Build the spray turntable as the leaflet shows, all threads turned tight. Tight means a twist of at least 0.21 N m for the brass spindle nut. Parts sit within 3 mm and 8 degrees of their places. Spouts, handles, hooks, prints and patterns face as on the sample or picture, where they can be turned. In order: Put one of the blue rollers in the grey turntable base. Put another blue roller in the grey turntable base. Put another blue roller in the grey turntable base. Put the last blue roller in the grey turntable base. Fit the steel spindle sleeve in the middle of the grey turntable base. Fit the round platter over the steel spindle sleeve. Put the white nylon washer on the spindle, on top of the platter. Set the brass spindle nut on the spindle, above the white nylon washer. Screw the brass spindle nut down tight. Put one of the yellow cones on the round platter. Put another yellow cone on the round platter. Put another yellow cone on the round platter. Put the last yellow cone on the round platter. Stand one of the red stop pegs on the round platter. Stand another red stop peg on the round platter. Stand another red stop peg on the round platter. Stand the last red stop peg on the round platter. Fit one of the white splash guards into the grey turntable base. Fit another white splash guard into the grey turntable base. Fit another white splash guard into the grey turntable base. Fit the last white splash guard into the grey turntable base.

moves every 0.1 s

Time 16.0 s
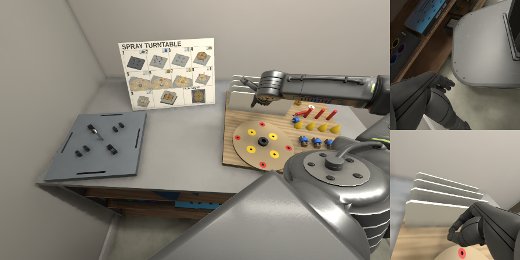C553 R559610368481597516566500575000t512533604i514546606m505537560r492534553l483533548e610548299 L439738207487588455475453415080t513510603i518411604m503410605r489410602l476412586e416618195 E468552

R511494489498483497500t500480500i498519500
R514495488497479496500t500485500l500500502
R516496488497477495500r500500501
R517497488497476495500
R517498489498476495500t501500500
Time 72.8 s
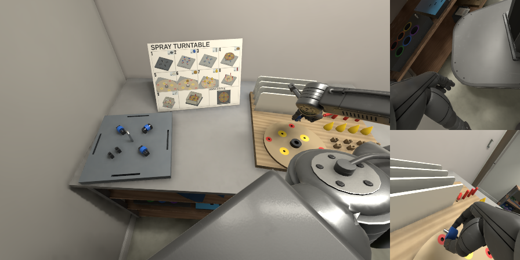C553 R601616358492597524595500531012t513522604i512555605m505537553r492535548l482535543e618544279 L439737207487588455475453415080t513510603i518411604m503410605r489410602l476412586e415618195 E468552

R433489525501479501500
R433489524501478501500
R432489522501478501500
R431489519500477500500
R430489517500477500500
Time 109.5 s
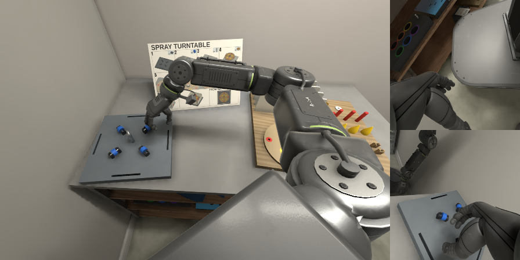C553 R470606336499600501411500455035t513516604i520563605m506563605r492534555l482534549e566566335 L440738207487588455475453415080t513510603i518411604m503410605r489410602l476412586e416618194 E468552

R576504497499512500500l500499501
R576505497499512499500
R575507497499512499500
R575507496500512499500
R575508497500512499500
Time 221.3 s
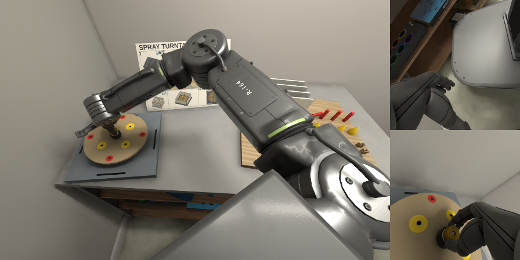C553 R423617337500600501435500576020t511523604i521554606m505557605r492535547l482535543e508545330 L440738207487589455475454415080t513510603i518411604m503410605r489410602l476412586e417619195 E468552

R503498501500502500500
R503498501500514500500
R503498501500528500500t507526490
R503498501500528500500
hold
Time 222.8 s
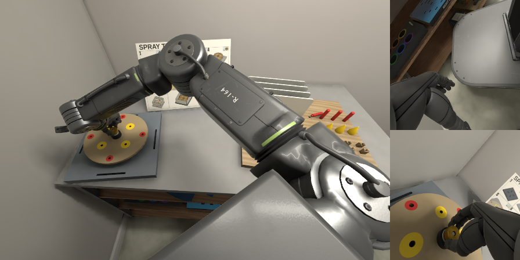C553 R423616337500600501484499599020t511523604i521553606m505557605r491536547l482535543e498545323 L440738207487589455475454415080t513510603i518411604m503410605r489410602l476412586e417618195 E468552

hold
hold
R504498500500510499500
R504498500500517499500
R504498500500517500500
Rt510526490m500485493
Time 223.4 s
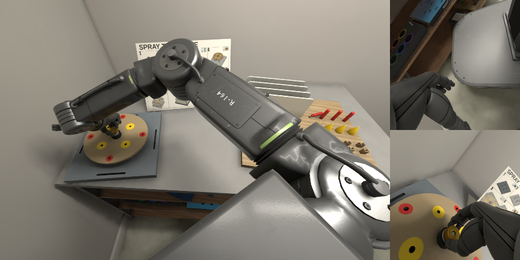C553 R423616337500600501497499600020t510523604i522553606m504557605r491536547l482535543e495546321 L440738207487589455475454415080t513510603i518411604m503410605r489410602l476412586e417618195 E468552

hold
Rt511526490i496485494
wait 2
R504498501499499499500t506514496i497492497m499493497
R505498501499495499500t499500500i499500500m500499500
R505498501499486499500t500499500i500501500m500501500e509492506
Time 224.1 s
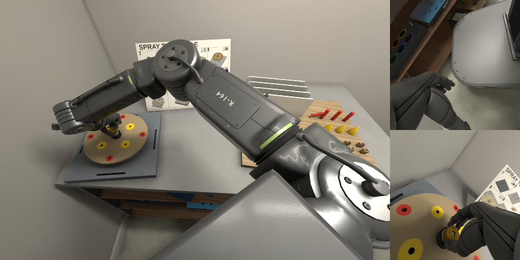C553 R423616337500600501499499600021t510521604i523554606m505557605r491536547l482535543e495546321 L440738207487589455475454415080t513510603i518411604m503410605r489410602l476412586e417618195 E468552

R504499500500474500500t500499500i500502500m500502500e516490511
R503499500499459500500t500500499i500501500m500503500e527487517
R502500499499446499500t500499500i500502500m500503500e537495523
R502500499499437499500t501495500i499509499m500507500r500500501l500500501
R502499499499434500500t502495500i498508499m500505500r500498505l501498503
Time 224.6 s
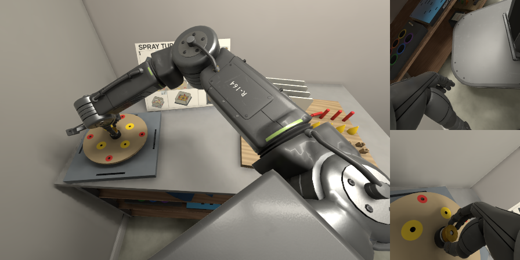C553 R423616338501600500454500589028t510518604i523557606m505560605r491536547l482535543e505543329 L440738207487589455475454415080t513510603i518411604m503410605r489410602l476412586e416618195 E468552

R503499499499434501500t502497500i498505500m500502500l500498504e536503518
R502498499500436501500t501500500r500499503l500499502
R501498500500452502500i499500500r500500502l500500501
R500497501500472503500l501500501
Rr500500502
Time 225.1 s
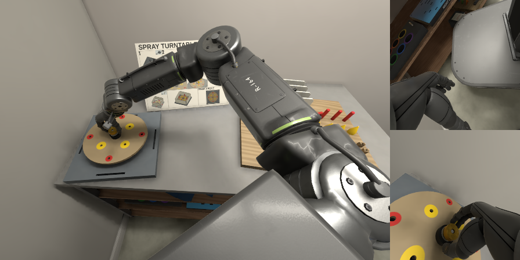C553 R423616337501600501403501523036t512515604i520564605m505564605r491534553l482533547e515545334 L440738207487589455475453415080t513510603i518411604m503410605r489410602l476412586e416618195 E468552

Rl500500501
Rr500500502l500500501
Rl500500501
Rl500500501
Rt500504500i500496500m500496500l501500502
Rt500505500i500495500m500495500
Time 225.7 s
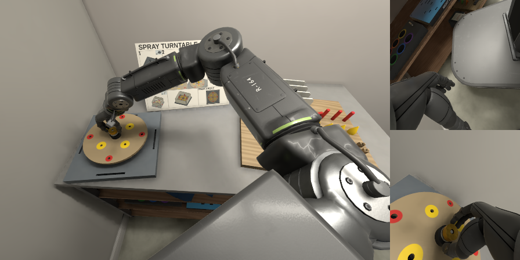C553 R423616337500600500402500520034t512516604i520563605m505563605r491534555l482533549e516545334 L440738207487589455475453415080t513510603i518411604m503410605r489410602l476412586e416618195 E468552

Rm500495500
Rt500504500i500496500m500495500
Rt500504500i499500500m500495500
Rt500504500i500501500m500499500
Rt501501500i500499500m500499500
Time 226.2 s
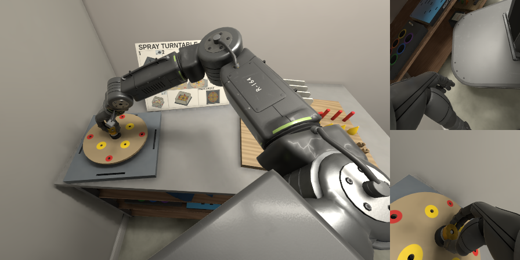C553 R423616337500600500402500520025t512521605i520560605m505558606r491534555l482533550e516545334 L440738207487589455475453415080t513510603i518411604m503410605r489410602l476412586e416618195 E468552

Rt501511498i499493499m500494498r500500499l500500499
Rt502515496i499491498m500491497r500500497l500500498
Rt502516495i499491498m500490496
R501499499500501500500t502517495i499491498m499490496l501500498
R501500499500505500500t502517494r500500498l501500498
R501500499501511500500i499490497r500500498
R501500499501518500500t503519493m500489495r500500498l500500498
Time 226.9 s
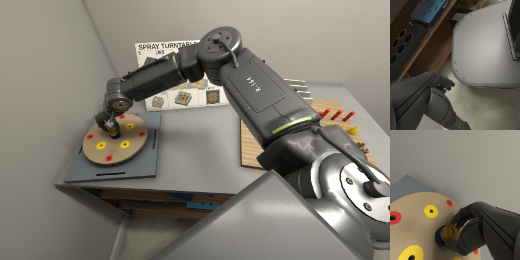C553 R423616337500600500403500525021t511523604i520558605m505556605r492534552l483533547e515545334 L440738207487589455475453415080t513510603i518411604m503410605r489410602l476412586e416618195 E468552

R501500499501521500500t505521492i498489497m500488495r500500498l500500498e490491495
R501499500500516500500t506524492i498488497m500487495r500500498
R501499500r500501498l500501498
R501499500500504500500t509524491i498489497r500501498
hold
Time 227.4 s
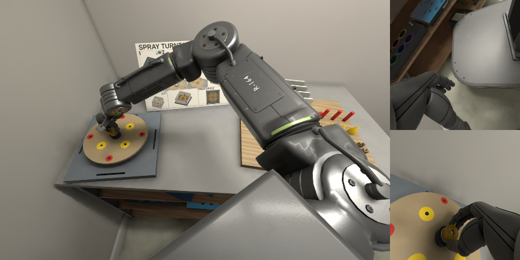C553 R423616337500600501409500542020t508523604i521556605m506557605r492534548l482534544e513542333 L440738207487589455475454415080t513510603i518411604m503410605r489410602l476412586e416618195 E468552

hold
Rt511524491m498486494r500501499l500501499
R501499500500501500500
R502500500500510500500
R502500500500521500500t512524491r500501499
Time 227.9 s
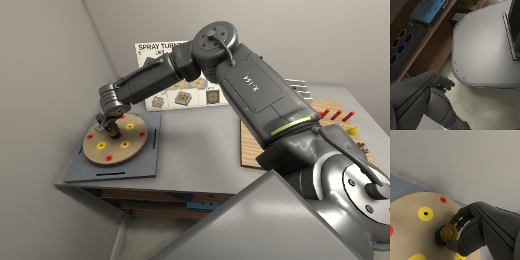C553 R423616337500600500412500547020t509524604i521557605m504555605r492535547l482535543e513542332 L440738207487589455475453415080t513510603i518411604m503410605r489410602l476412586e416618195 E468552

R501499499500521500500i497488496m501488495
R501499499500515500500
R500499498t512524491i496486496m500492497
hold
hold
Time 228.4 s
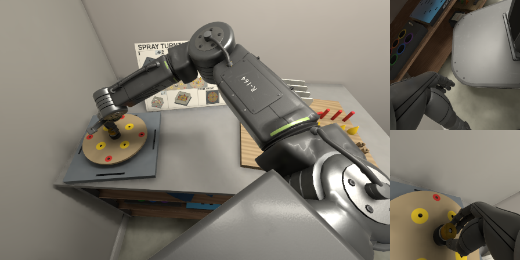C553 R423616338501600500421500561017t510525604i519558605m504551604r492536547l482535543e511542331 L440738207487588455475453415080t513510603i518411604m503410605r489410602l476412586e416618194 E468552

hold
R498499496500498500500t508514496i499491498m500497499
R498499495500494500500t501503500i500499500m500499500
R498499495500485500500t500499500i500501500m500501500
R499500496500475500500t501499500i500501500m500502500e507500503
R500500496500467500500t501499500i500502500m500502500
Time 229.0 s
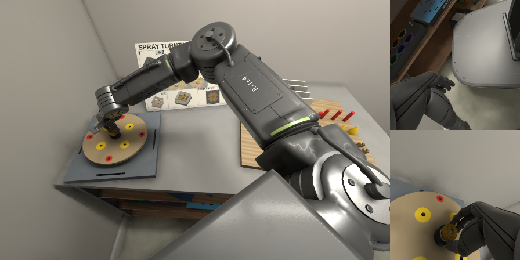C553 R423616337501600501413501550022t508522604i519560605m504554604r492536547l482535543e512542332 L440738207487588455475453415080t513510603i518411604m503410605r489410602l476412586e416618194 E468552

R500499497500465501500t502498500i500502500m500502500
R500499498500473501500t502493500i500506500m501507500r500499502l500499502
Rt502493500i500506499m501509500r500499503l501498503
R500498499500493501500t502495500i501503500m502508500r500498506l500499504
Ri501499500m501503501
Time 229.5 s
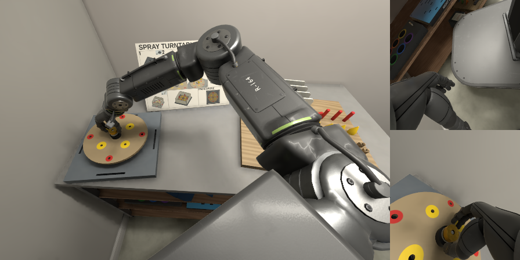C553 R423616337501600501402500520036t511516604i519566605m504563605r492535549l482534545e515544334 L440738207487589455475454415080t513510603i518411604m503410605r489410602l476412586e416618195 E468552

Ri500497500l500500501
Ri500498500r500500503l501499503
Rt501500501m500499500
Rt501504501i500495500m500495500
Rm500495500l500500501
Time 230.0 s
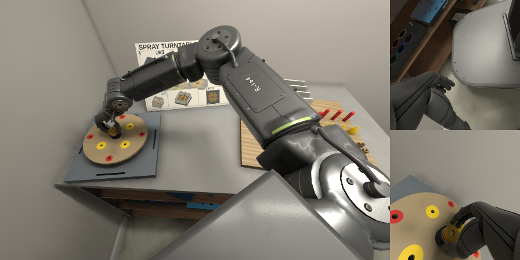C553 R423616337500600501402500519035t512515605i520563605m505563605r492534555l482533549e515544334 L440738207487589455475453415080t513510603i518411604m503410605r489410602l476412586e416618195 E468552

Rt500505500i500495500m500495500
Rt500506500i500495500m500495500
Rt500506500i500495500m500495500
Rt500501500i500499500m500494500
Rt501512497i499495499m500494498l500500499
Rt502524491i498489496m500489495r500500498l500500498
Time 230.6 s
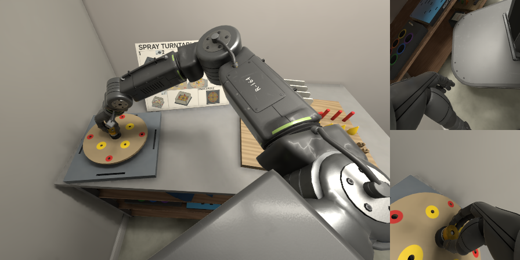C553 R423616337500600501402500519024t512520605i520557606m505556606r492534555l482533550e515544334 L440738207487589455475453415080t513510603i518411604m503410605r489410602l476412586e416618195 E468552

Rt503526490i498488496m500489494l501500498
Rt503523492i499489497m500490495r500500497l501500498
R502499499500502500500t504524491i499488496m499489495l501500498
R502499499500506500500t504522493i499489497r500500498l500500498
R502499500500513500500r500500498l500500498
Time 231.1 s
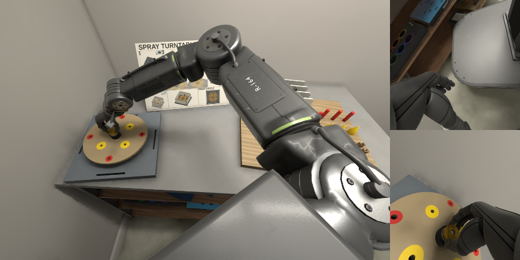C553 R423616337500600500402500522021t511523604i521557605m505556605r492534551l483533546e515544333 L440738207487589455475453415080t513510603i518411604m503410605r489410602l476412586e416618195 E468552

R501499500500520500500t504523491i498488496r500500498l500500498
R501499500500521500500t505526490i498487496m500487495r500500498
Rt506529488i497485495m500485494r500500498l500501498e492494496
Rt507530487m500484493r499501498
hold
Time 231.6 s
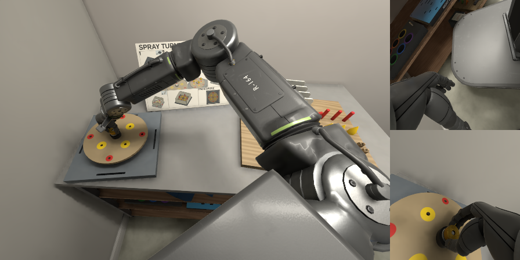C553 R423616337501600500409500541021t511523604i520555605m506557605r492534548l482534544e513542333 L440738207487589455475454415080t513510603i518411604m503410605r489410602l476412586e416619195 E468552

Rt507530487l500501499
hold
R502499501500503500500
R502499501500513500500t507530487r500501499l500501500
R502499501501522500500
R502499501501520500500e494505498
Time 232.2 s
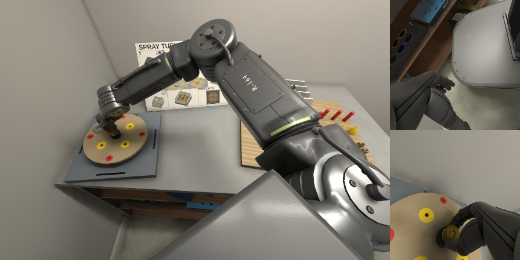C553 R423616337501600500414501551020t511523604i520555605m507557605r491535547l482535543e512541332 L440738207487589455475454415080t513510603i518411604m503410605r489410602l476412586e416618195 E468552

hold
Rt509530487m498482492r500501500
hold
hold
hold
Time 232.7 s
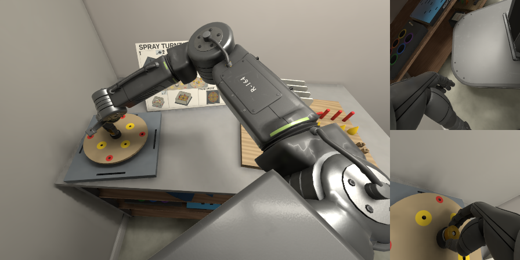C553 R423616337501600501419500559020t510523604i520554605m507558605r492536547l482535543e511542332 L440738207487589455475454415080t513510603i518411604m503410605r489410602l476412586e417618195 E468552

R503499502500513500500t511530487m497482492e497509500
R503499502500523500500
R503499503500522500500
hold
hold
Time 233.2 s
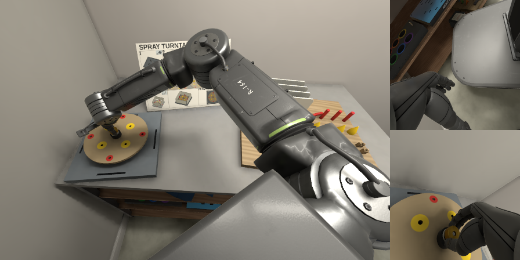C553 R423616337500600500433500574020t512523604i520554605m505558605r492536547l482535543e509545331 L440738207487589455475454415080t513510603i518411604m503410605r489410602l476412586e417618195 E468552

hold
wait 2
Rt505516495i499494498m499490496
Rt501500500i500499500m500499500
R504498502t500499500i500501500m500501500
Rt500499500i499501500m500501500
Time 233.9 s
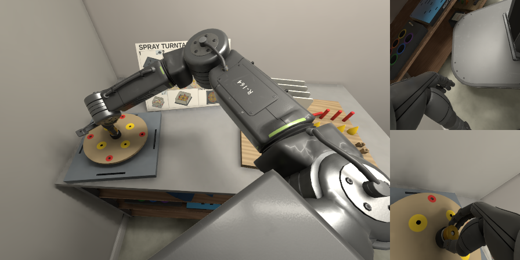C553 R423616337500600500434500575024t512521605i522556605m505559606r492536547l482535543e509545331 L440738207487589455475454415080t513510603i518411604m503410605r489410602l476412586e417618195 E468552

Rt500499500i499501500m500502500
R503497500t500498500i499501500m500503500
R504489499t500491500i499507500m500508500r500500501l500498502
R509480500t500492500i499509500m500506500r500498505l500499502
R526477501500501500500t500495500m500503500r500499504l500498505
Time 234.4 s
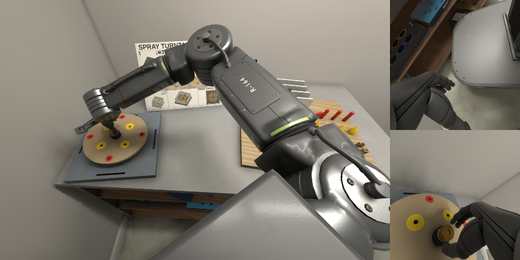C553 R424612337501600501434500575040t512513605i520565605m505566606r492535550l482534545e510543331 L440738207487589455475454415080t513510603i518411604m503410605r489410602l476412586e416618195 E468552

R544479504500502500500i500502500l500500503
R560483505500503500500r500500502l500500502
R569486506500503500500l501500501e561484513
R572489505499503500500r500500502l501500501
R573491505499503500500r500500502l500500501
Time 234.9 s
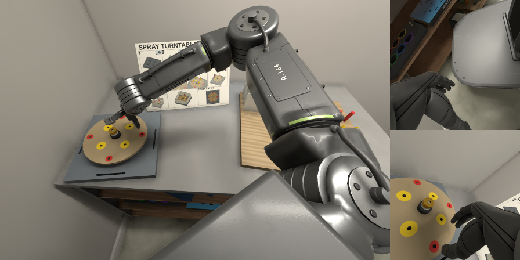C553 R445606340500600501437499577041t512512605i520566605m505566606r492534553l482533548e530537337 L440738207487589455475453415080t513510603i518411604m503410605r489410602l476412586e416618195 E468552

R574493505499503499500l500500501
R574493505500503499500l500500501e571496496
R574494505500503499500r500500501
R573494504499503499500
R573495504499503499500r500499501
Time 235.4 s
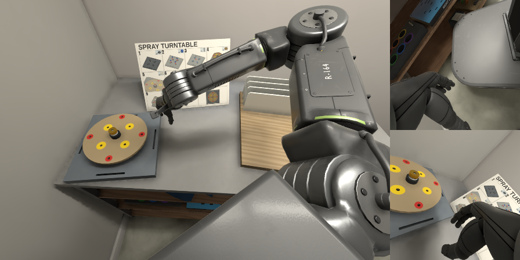C553 R477603343500600501440499580041t512512605i520566605m505566606r492534555l482533549e560536336 L440738207487588455475453415080t513510603i518411604m503410605r489410602l476412586e416618195 E468552

R573495504499503499500
R573496504500503500500
R573496504500503500500
R574496505500503499500
R573496505500503499500
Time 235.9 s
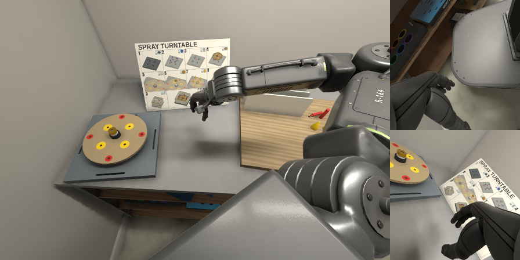C553 R507601346500600501444499583041t512512605i520566605m505566606r492534556l482533549e592546321 L439738207487588455475453415080t513510603i518411604m503410605r489410602l476412586e416618195 E468552

R573497504499503499500
R573497505
R574497504500503499500
R574497505500503499500
R574497504500503499500e521534434
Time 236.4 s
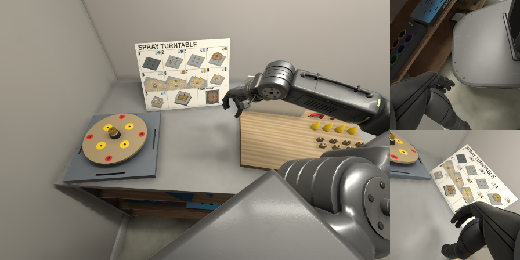C553 R536600349500600500447500585041t512512605i520566605m505566606r492534556l482533549e612563295 L439738207487588455475453415080t513510603i518411604m503410605r489410602l476412586e415618195 E468552

R574498505500503499500e514528440
R573499505500503500500e509524445
R574499505500503500500e506516451
R574500505500503500500e505504458
R573500505500503499500e504499465
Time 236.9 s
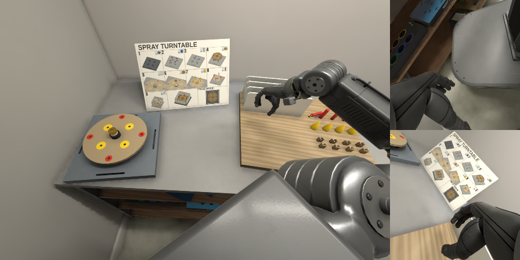C553 R565600352499600500450500587041t512512605i520566605m505566606r492534556l482533549e617572273 L439738207487588455475453415080t513510603i518411604m503410605r489410602l476412586e416619195 E468552

R573501505500503499500e502499472
R573502505500503499500e500503479
R573504505500503499500e499505485
R572505505500503499500e501497489
R572507505500503499500e503489493
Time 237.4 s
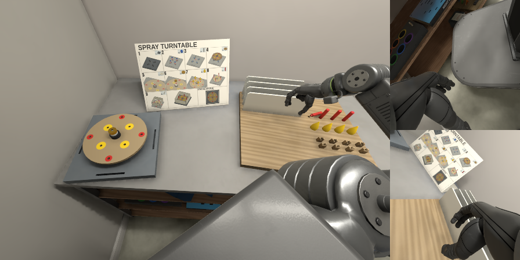C553 R594601355499600500454500589041t512512605i520566605m505566606r492534556l482533549e617572264 L439738207487588455475453415080t513510603i518411604m503410605r489410602l476412586e416619195 E468552

R572509505500504499500e502492498
R571513505
R569517505500503499500
R565526505500503499500
R559532505500503499500
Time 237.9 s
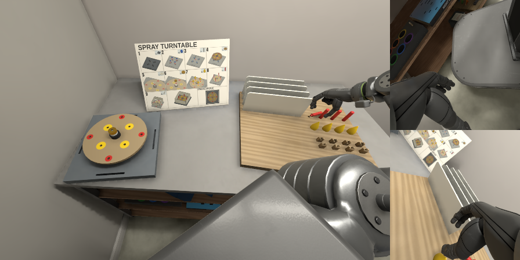C553 R620607358499600500457500590041t512512605i520566605m505566606r492534556l482533549e618571266 L439738207487588455475453415080t513510603i518411604m503410605r489410602l476412586e415619195 E468552

R545536503
R528534502
R514524500
hold
hold
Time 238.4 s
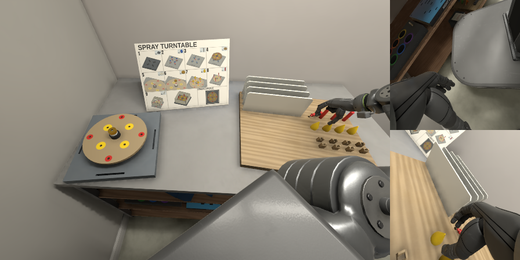C553 R632619359500600500459500591041t512512605i520566605m505566606r492534556l482533549e617573270 L439738207487588455475453415080t513510603i518411604m503410605r489410602l476412586e415619195 E468552

R500501499
hold
hold
hold
R499499500
R497499500
